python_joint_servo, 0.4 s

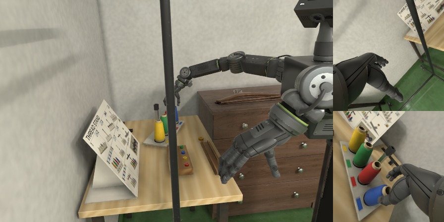R joints 95 62 -115 52 132 -46 -46, 597 -512 134, 0 0 -100, 94 34 0, 52, tips 12 7 104, 20 71 105, 5 72 105, -8 35 53, -18 33 48. L joints 52 118 -40 126 101 -56 20, 370 421 318, 0 0 -100, -100 0 0, 81, tips 13 10 103, 18 -89 104, 3 -89 105, -11 -90 102, -24 -88 86. Torso joints 679. Base. Camera 476 829 605, 11 -93 -35, -99 -10 -6
right.servo_j([1.652, 1.081, -2.012, 0.907, 2.304, -0.795, -0.810])
right.gripper.move(0.052)
right.move_thumb(0.012, 0.007, 0.104)
right.move_index(0.020, 0.071, 0.105)
right.move_middle(0.005, 0.072, 0.105)
right.move_ring(-0.008, 0.035, 0.053)
right.move_little(-0.018, 0.033, 0.048)
left.servo_j([0.904, 2.057, -0.699, 2.205, 1.758, -0.984, 0.345])
left.gripper.move(0.081)
left.move_thumb(0.013, 0.010, 0.103)
left.move_index(0.018, -0.089, 0.104)
left.move_middle(0.003, -0.089, 0.105)
left.move_ring(-0.011, -0.090, 0.102)
left.move_little(-0.024, -0.088, 0.086)
torso.move(0.679)
base.move(0.000, 0.000, 0.000)

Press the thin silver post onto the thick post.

right.servo_j([1.894, 1.133, -2.157, 1.335, 1.938, -0.696, -0.259])
right.gripper.move(0.053)
right.move_thumb(0.013, 0.006, 0.104)
right.move_index(0.020, 0.072, 0.105)
right.move_ring(-0.008, 0.034, 0.055)
right.move_little(-0.018, 0.033, 0.049)
left.servo_j([0.903, 2.056, -0.698, 2.204, 1.757, -0.984, 0.346])
